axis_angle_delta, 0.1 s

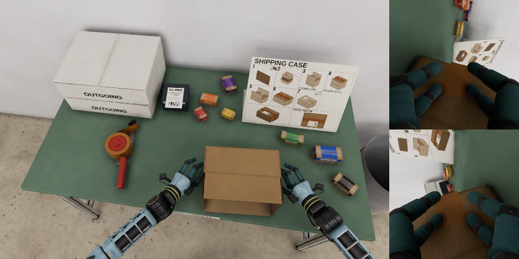R 569 -155 94, 80 53 -27, -32 -1 -95, 35, tips 19 -26 131, 19 26 131, -19 26 131, -19 -25 131. L 567 167 95, 81 -52 -27, 32 1 95, 35, tips 19 25 131, 19 -26 131, -19 -26 131, -19 25 131. Base. Camera 172 120 1062, 50 6 -86, 8 -100 -2

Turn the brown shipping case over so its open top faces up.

right position: 0.0 0.6 1.9; rotation: 0.11 0.99 0.00 6.5; gripper: 3.5; thumb: 0.0 0.0 0.0; index: 0.0 0.0 0.1; middle: 0.0 -0.1 0.0; ring: 0.0 0.0 0.1
left position: 0.0 -0.6 1.9; rotation: 0.05 1.00 -0.08 6.2; gripper: 3.5; thumb: 0.0 0.0 0.0; index: 0.0 0.0 0.0; middle: 0.0 0.1 0.0; ring: 0.0 0.0 0.0
base: 0.0 0.0 0.0
